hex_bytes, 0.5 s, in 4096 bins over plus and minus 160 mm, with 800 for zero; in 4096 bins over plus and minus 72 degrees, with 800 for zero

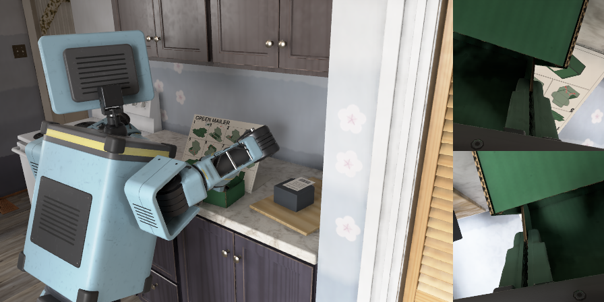R -21 658 1436, 54 34 77, -80 -6 59, 2. L -180 661 1543, 50 35 80, -86 9 50, 2. Base. Camera 765, -1 35 94, 100 3 0

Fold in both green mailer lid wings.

7FC7FC725807813814D15800800800800800800FFF800800800
